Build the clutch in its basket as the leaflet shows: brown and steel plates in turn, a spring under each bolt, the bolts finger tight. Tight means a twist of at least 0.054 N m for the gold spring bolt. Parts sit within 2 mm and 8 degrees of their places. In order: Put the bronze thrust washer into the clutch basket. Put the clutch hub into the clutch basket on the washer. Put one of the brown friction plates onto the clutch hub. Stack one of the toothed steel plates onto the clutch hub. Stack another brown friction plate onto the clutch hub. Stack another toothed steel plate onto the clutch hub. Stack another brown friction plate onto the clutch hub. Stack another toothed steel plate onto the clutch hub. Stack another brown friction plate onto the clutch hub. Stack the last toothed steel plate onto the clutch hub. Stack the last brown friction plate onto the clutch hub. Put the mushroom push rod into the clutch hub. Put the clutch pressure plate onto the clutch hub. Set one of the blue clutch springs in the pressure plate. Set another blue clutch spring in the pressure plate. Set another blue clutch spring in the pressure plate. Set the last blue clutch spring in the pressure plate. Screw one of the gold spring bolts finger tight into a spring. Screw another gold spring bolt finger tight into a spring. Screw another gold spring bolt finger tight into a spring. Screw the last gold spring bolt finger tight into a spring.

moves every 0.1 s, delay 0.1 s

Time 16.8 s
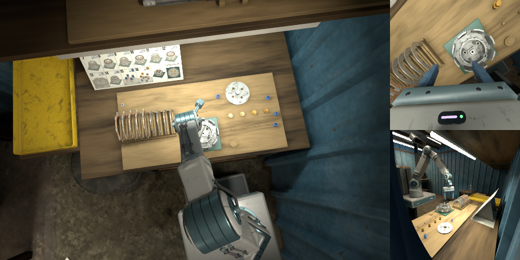C579 R489745302501599516594505466048e506628231

R459492504509483498466
R459493504508484498500
R459494504508484498500
R459494504509483498500
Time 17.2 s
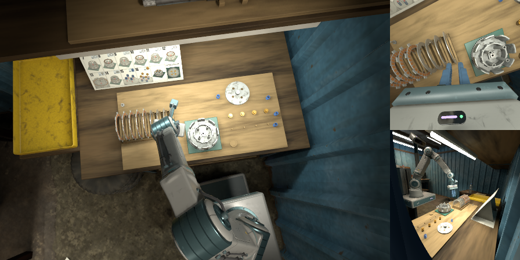C579 R472742303499596528599504490014e501629227

R459494504509483498500
R464496503507486498500
R472498502505490499500
R484499501503494499500
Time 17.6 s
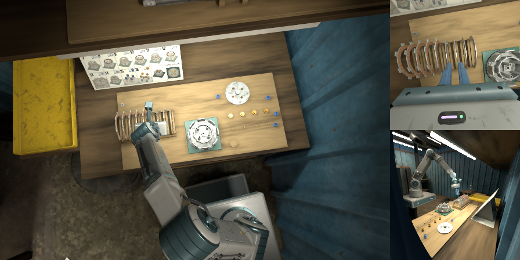C579 R458741305495593536600501510014e497631225

R494499500502497500500
hold
hold
hold
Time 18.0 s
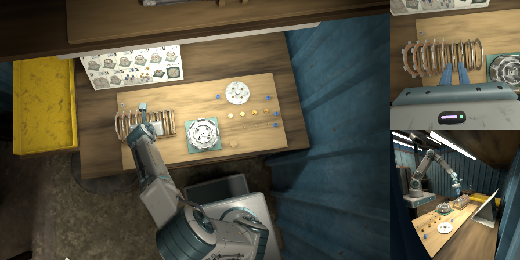C579 R455740305494592539599501514014e495632224

R489503501
R480506501
R479513501
R485518501
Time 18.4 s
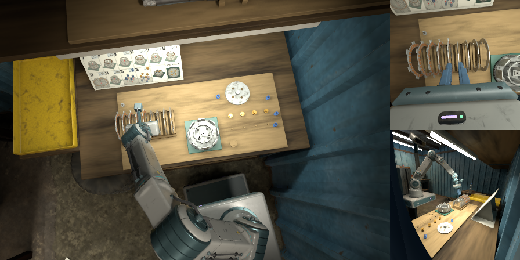C579 R450742305494592538599501514014e492634225

R493519501
R497517500
R500510500
R501504500
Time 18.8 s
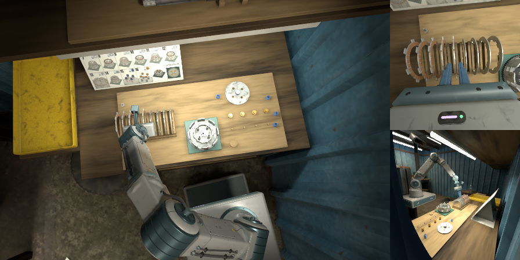C579 R447750305494592538599501514014e486638227

hold
R500500500500500500486
hold
hold
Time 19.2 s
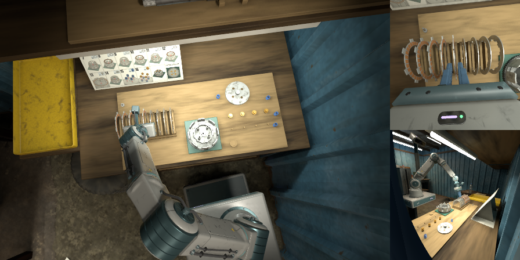C579 R447750305494592539599501514002e486639227

hold
R501498500
R501488500
R500475500
R500463500
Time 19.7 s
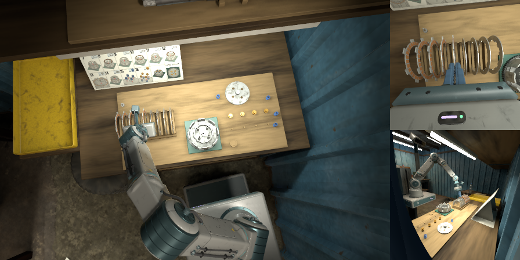C579 R447747305494592538599501514002e488636226

R501456500
R504451499e522483485
R509448498
R518455494500500496500
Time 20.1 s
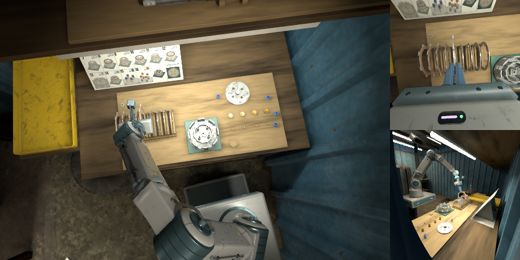C579 R448731305494592538599501514002e495631222

R527466493501500491500
R530483493502500486500
R529498493502500482500
R527508493502500480500
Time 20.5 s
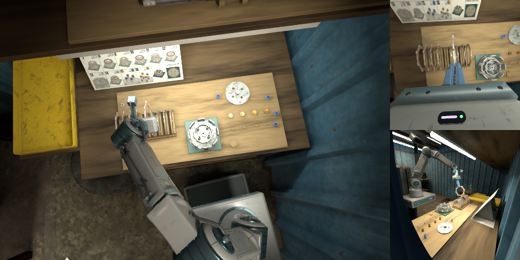C579 R458716302503592539599490514002e504626216

R526513494502500480500
R525515495502499480500
R524516495502499480500
R522516495502500480500
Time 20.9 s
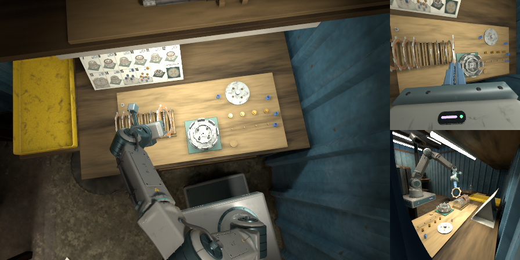C579 R469721300529586542592463514002e497629213

R521516495502500481500
R521517495502499481500
R520518495502499481500
R519518495502500481500
